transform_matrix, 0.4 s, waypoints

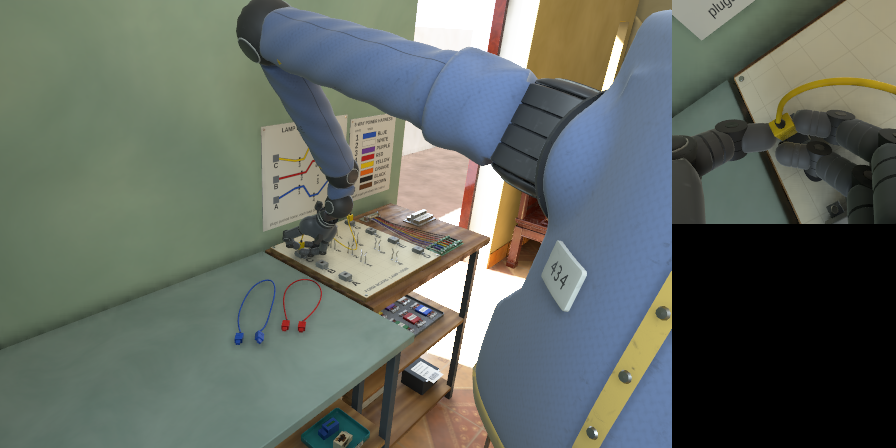R 371 -1000 42, 38 -52 -77, -93 -17 -34, 5, tips 0 -17 159, 15 16 160, -15 4 158. Base. Camera 399 287 684, -10 -91 -40, -100 9 5
matrix: -0.048 -0.925 0.376 0.371 -0.836 -0.169 -0.522 -1.000 0.547 -0.340 -0.765 0.042; gripper: 0.005; thumb: 0.000 -0.017 0.159; index: 0.015 0.016 0.160; middle: -0.015 0.004 0.158
base: 0.000 0.000 0.000

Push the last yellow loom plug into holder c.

matrix: -0.001 -0.936 0.353 0.371 -0.852 -0.184 -0.490 -0.999 0.523 -0.301 -0.797 0.044; gripper: 0.016; thumb: 0.000 -0.022 0.159; index: 0.015 0.022 0.160; middle: -0.015 0.014 0.158
base: 0.000 0.000 0.001
